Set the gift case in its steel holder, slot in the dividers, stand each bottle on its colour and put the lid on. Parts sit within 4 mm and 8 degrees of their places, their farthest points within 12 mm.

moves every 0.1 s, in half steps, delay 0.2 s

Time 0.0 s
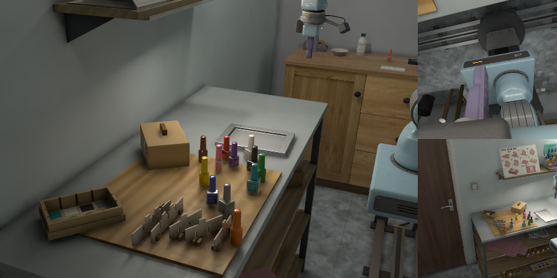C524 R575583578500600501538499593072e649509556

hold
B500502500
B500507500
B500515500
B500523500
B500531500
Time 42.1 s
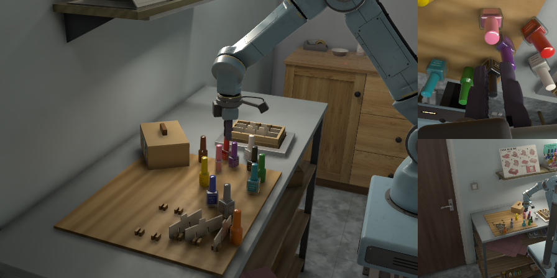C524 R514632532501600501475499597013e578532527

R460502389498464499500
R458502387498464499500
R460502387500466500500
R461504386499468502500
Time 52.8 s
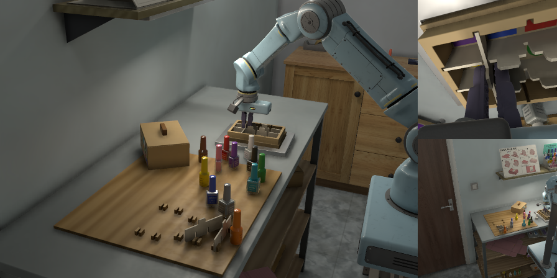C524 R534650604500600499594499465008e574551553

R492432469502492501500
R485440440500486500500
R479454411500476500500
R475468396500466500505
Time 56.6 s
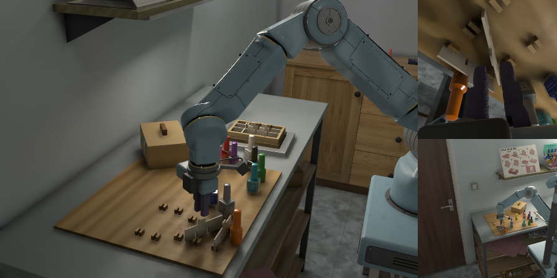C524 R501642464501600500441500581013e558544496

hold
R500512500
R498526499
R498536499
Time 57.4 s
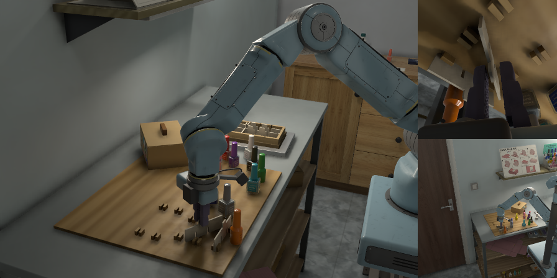C524 R501650465501600500441500581013e555548496

hold
hold
R502500501500500500487
hold
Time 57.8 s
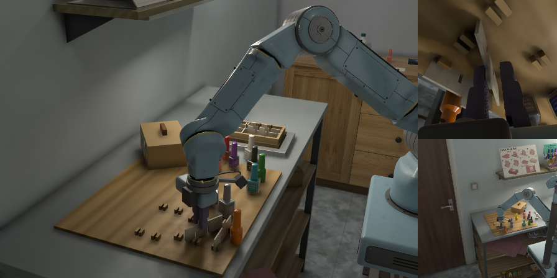C524 R501651465501600500441500581013e555549496

R500500500
hold
hold
hold
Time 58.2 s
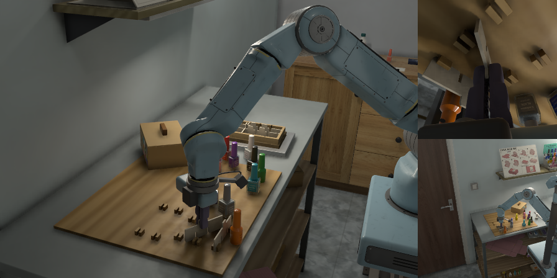C524 R501651465501600500441500581002e555549496

R500470500
R501436502
R505404514499502502500
R510390532500506500500
R518400561500516500500
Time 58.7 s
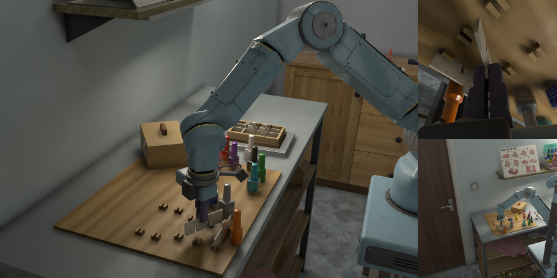C524 R501639466500600500441500581002e560542497

R527424584500526500500
R532456604501536498500
R536480610501546498500
R534496609500554500500
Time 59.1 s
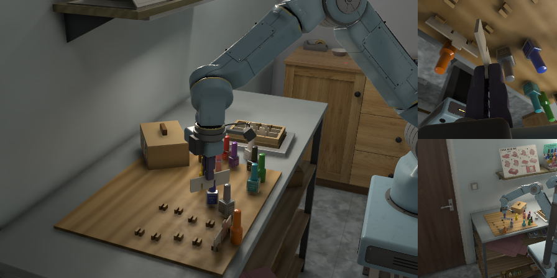C524 R505623480500600500454499589002e573531505

R533500607500558500500
R533502607501562498500
R532502602501564498500
R531502600500566500500
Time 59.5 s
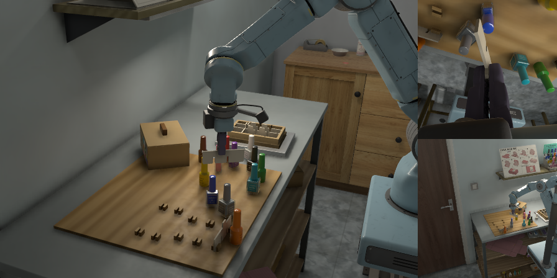C524 R513622503500600500493500600002e581526512

R531502600502570501500
R533502600500570500500
R531502598500570500500
R531502598501570498500e510500530
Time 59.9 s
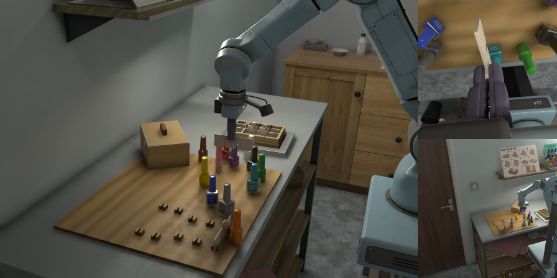C524 R520622525500600500543500590002e585524517

R529502597501570498500
R531502600500570500500
R531502600502568501500
R531502600502564501500
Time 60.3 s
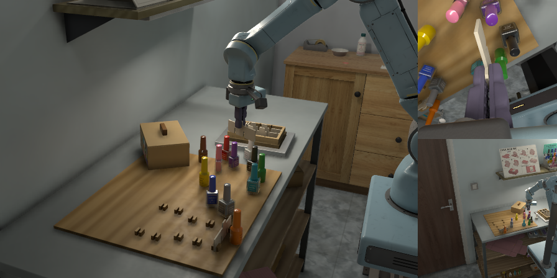C524 R526623546501600500583499556002e587524523

R532504602500564500500
R533506605500562500500
R533510607500556500500
R534518609500550500500
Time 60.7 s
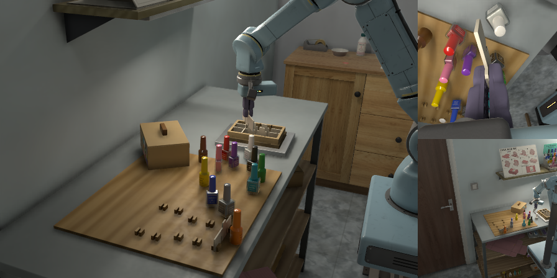C524 R533623568501600500599500510002e587527530

R534530609500544500500
R531546598500534500500
R527558582500524500500
R517560552502514501500
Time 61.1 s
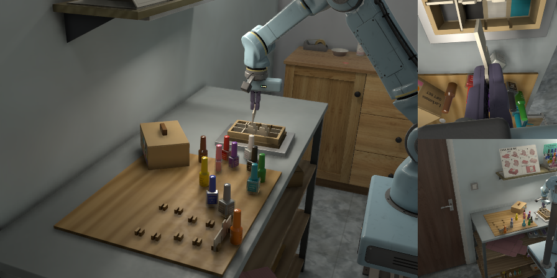C524 R541630593501600499596499472002e584534541

R508550525
R500528506
R500510500
hold
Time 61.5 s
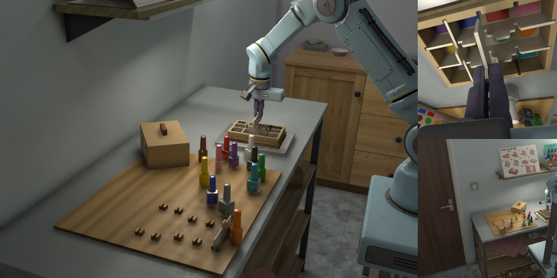C524 R544640601500600500594500466002e581540548

hold
R500500500498500499500
R500502500
R500506500
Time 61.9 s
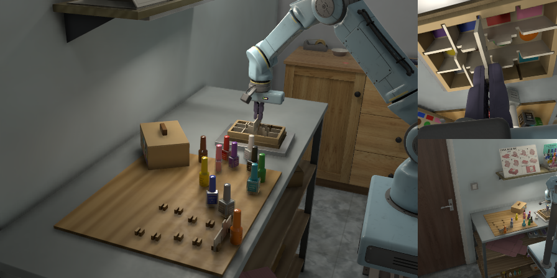C524 R544640601500600500594500466002e581540548

R498510499
R498512499
R500512500
R501512498
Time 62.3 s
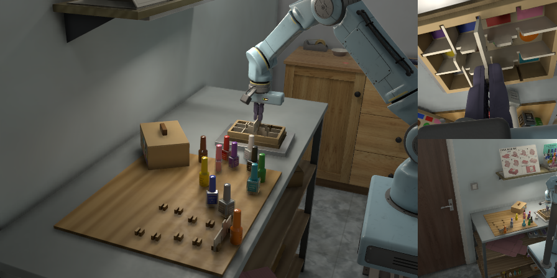C524 R543642601501600499594499466002e580541549

R500512500
R500514500
R500514500
R500516500
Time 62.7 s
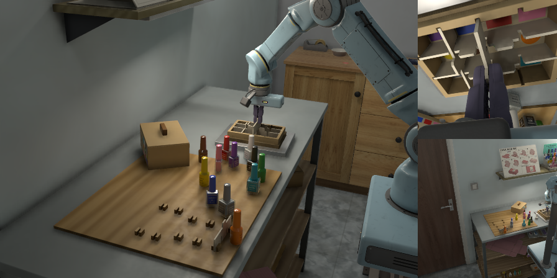C524 R543644600500600499594499466002e579542549

R500516500
R500516500
R500516500
R500516500
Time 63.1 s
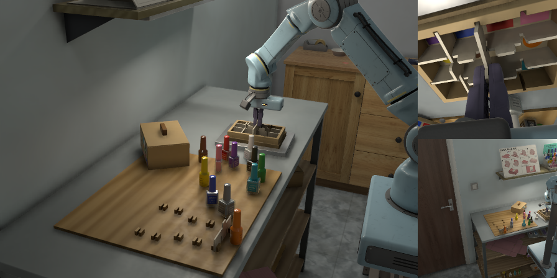C524 R543646600501600499594499466002e579543550

R500516500
R500516500
R500516500
R500516500
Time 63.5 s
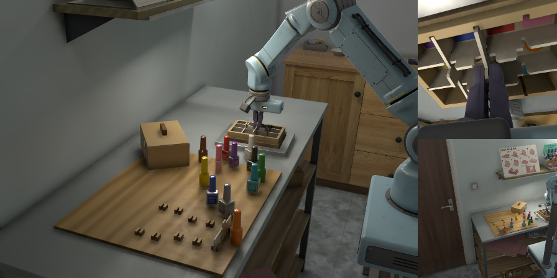C524 R543648600501600499594499466002e578544551

hold
hold
R500506500
hold
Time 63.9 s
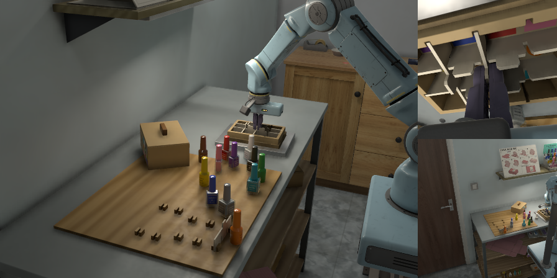C524 R543650600501600499594499466002e578545551

hold
R500502500
R500500500500500500510
R500500500500500500503
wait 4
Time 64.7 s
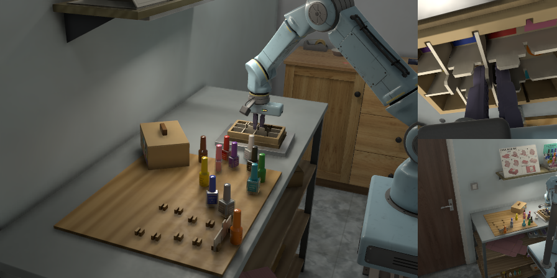C524 R543650600501600499594499466008e578545551

hold
R499470502
R497440495
R491428464500490500500
R484438431500478500500
R478454405500466500500
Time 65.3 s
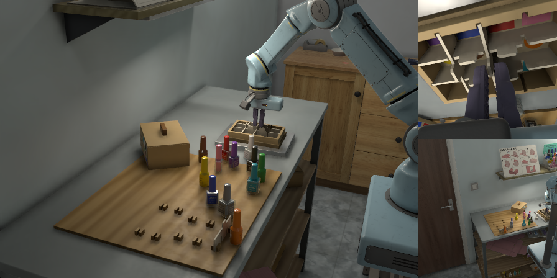C524 R543640598500600499595499468008e580539547

R478470392500454500505
R474482391500444500500e519466455
R475488394500438500500
R479492397500432500500
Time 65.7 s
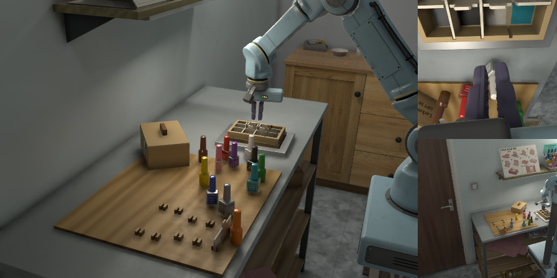C524 R538633576500600500600500501012e584530535

R478496400500430500500
R479496403500426500500
R481496403498424499500
R480496405498424499500
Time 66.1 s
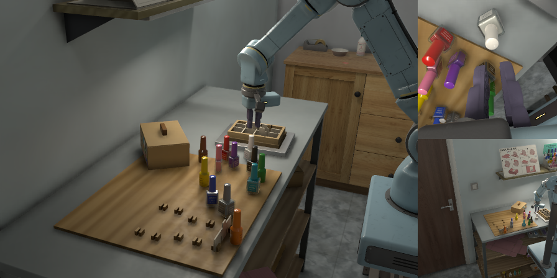C524 R534631557500600500589500545013e587526527

R479498409500422500500
R480498407500420500500
R480496407500420500500
R479496409500422500500
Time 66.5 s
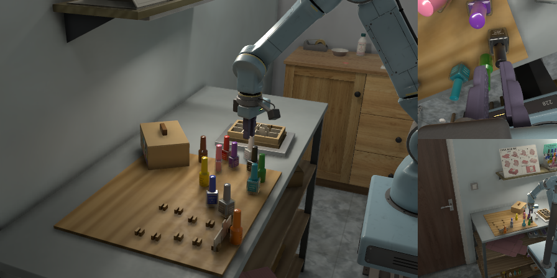C524 R529631534501600500543500590013e587524522

R479496409500422500500
R480498407500422500500
R480498405500424500500
R478496405498426499500
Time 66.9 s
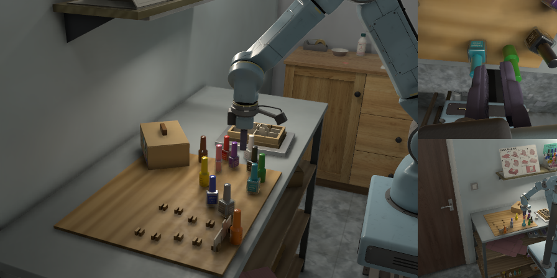C524 R525630517501600501491499600013e584524517

R478496400498428499500
R480498401500432500500
R479498397499434502500
R477504394500440500500
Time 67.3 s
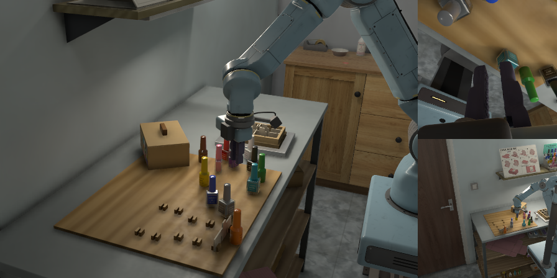C524 R521629496501600501440500580013e579527513

R476512392500448500500
R478534399500458500500
R482554414498470499500
R488560447498484499500
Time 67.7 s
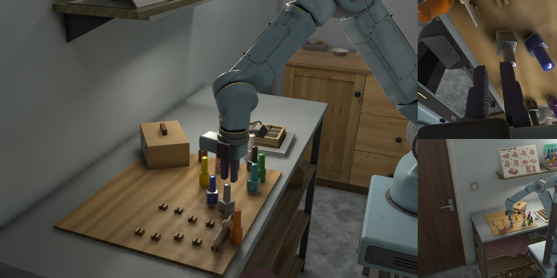C524 R515632471500600501411500545013e570533504

R494550478
R500528494499500502500
hold
hold
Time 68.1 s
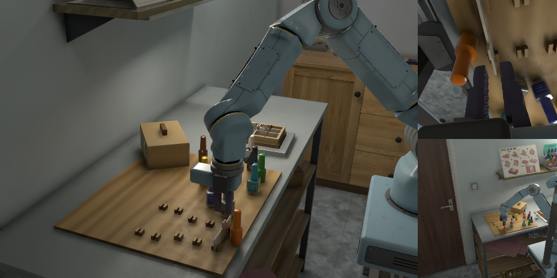C524 R513642463501600501407500538013e563539500

hold
R498506501
R499512502
R500516500
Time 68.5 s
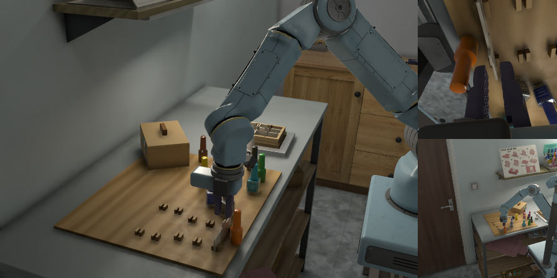C524 R513642463500600501407500538013e563540500

R500518500e491512504
R500526500e486516505
R499532502
R498526501
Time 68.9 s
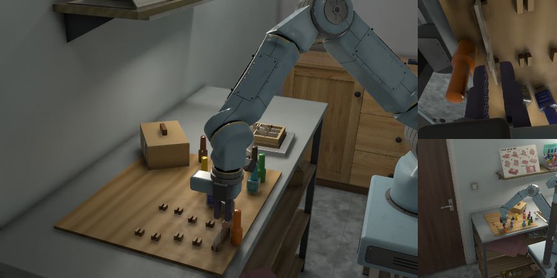C524 R513647463500600500407500538013e561542501

R498514501
R500506500
hold
hold
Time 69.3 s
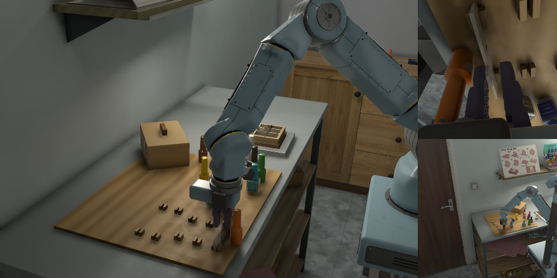C524 R513651464500600500408500538013e559544500

R498500499500500500487
hold
R500500500
hold
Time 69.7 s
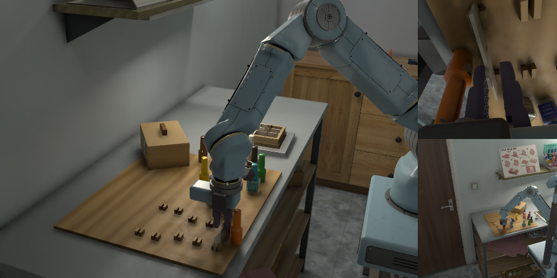C524 R513651463500600500408500538004e559544500

hold
hold
R500470500
R501438502
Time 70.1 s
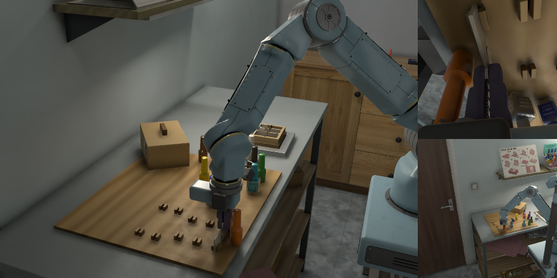C524 R513651463500600500408500538002e559544500

R505408518
R510394538
R521406568
R530430595
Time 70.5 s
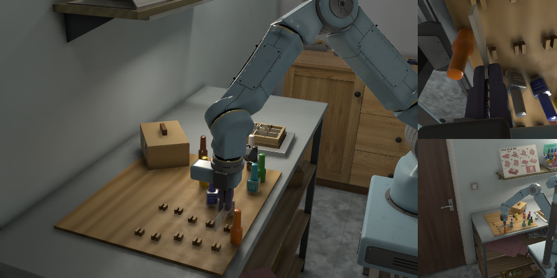C524 R514633467500600501408500538002e568535504

R533464615
R535486622500498500500
R536498624
R538502625
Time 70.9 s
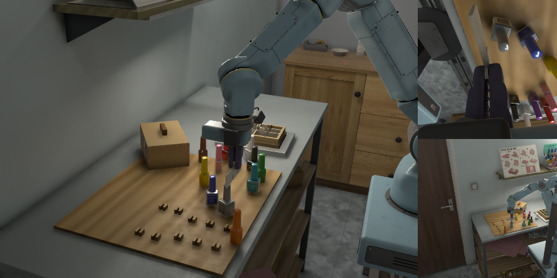C524 R522624494500600501407500537002e582526515

R538504625501498498500
R536504624
R536502624
R538502625
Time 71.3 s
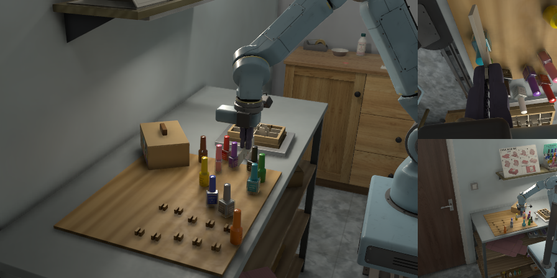C524 R530624520501600501407501536002e592523526

R538502625500498500500
R536502624
R536502624500498500500
R536504624
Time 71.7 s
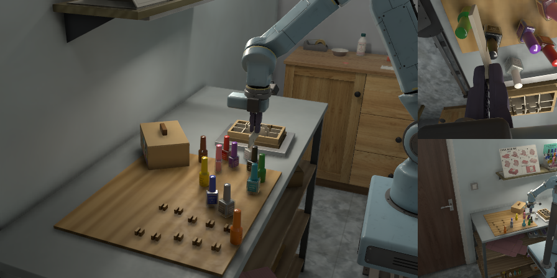C524 R538625547501600500406501535002e599523536

R538506625
R537508622e527520559
R537514622500498500500
R536524620
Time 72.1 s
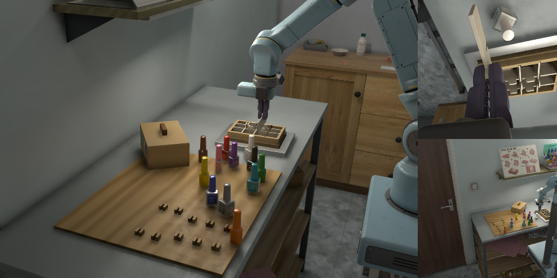C524 R545626570501600500406501535002e605526547

R531540606
R529552591
R519556559
R507548529
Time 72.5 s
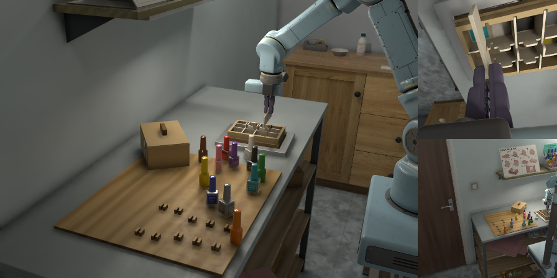C524 R553635595501600499406501534002e608534561

R500526508
R500508500
hold
hold
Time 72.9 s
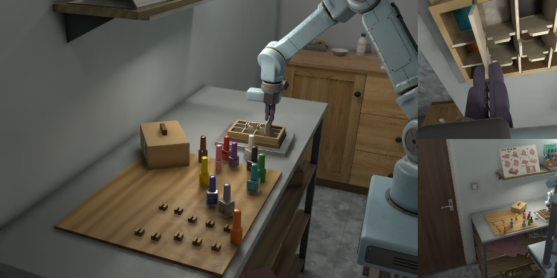C524 R553640597501600500406501534002e607538565

hold
R500504500
R500506500502500501500
R500510500
R500510500
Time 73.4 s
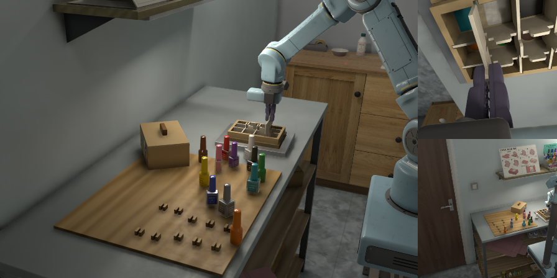C524 R553640597501600500406501534002e606538565

R500512500
R500512500
R500512500
R499514502
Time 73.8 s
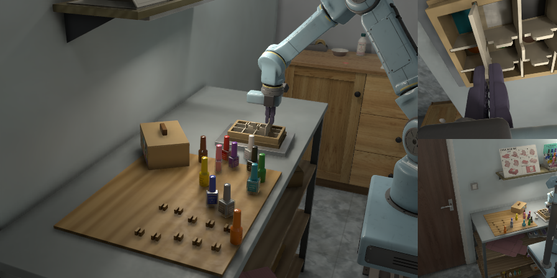C524 R553642597501600501406501534002e606539566

R499516502
R500516500
R500516500
R500516500
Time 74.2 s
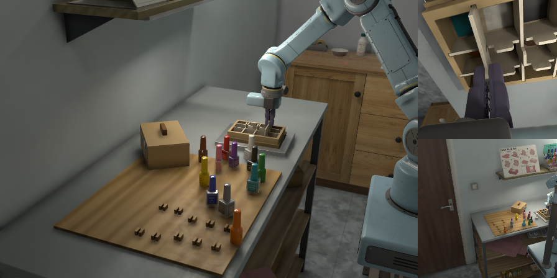C524 R553645597501600501406500534002e605540566

R500518500
R500518500
R500518500
R502518501
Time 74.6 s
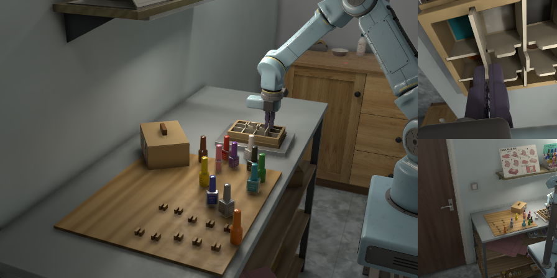C524 R553647597501600501406500534002e604541567

R502518501
R502516501
hold
R502508501
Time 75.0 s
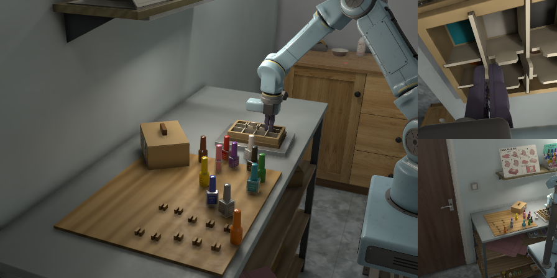C524 R553650597500600500406500534002e604543568

hold
hold
R502502501501500498510
R502500501501500498503
hold
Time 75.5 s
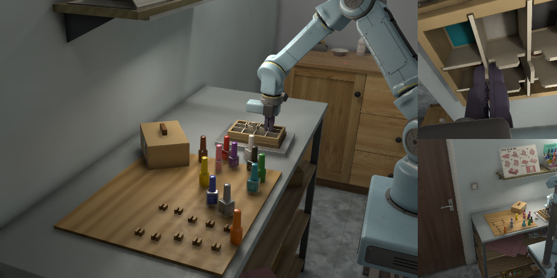C524 R553650597501600501406500534002e603543568

hold
hold
hold
hold
R500472500
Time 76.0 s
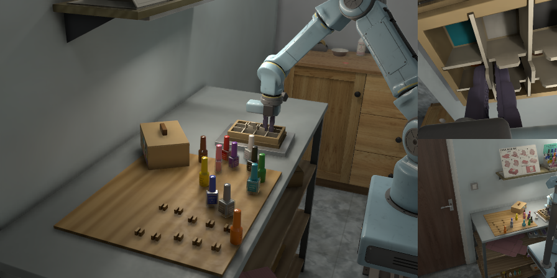C524 R553650597501600501406501534008e603543568

R499446496500504500500
R485436473500522500500
R466446449500542500520
R457460438500564500500
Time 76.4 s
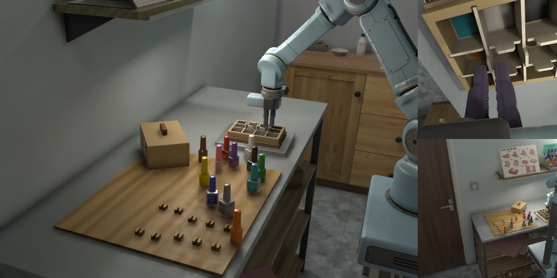C524 R552641595501600501409501541008e605538563

R460474441500580500500
R462482444500590500500
R463484446500594500500
R464486449500598500500
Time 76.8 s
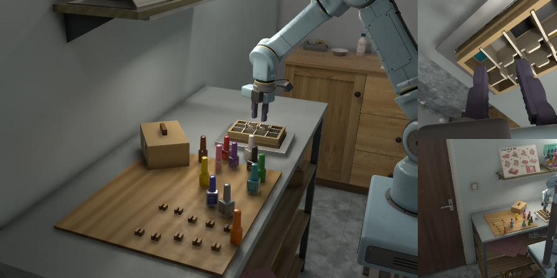C524 R543634582501600501444500583028e598532552

R466488451500598500500
R466490451500598500500
R468490452500600500500
R468492452500598500500
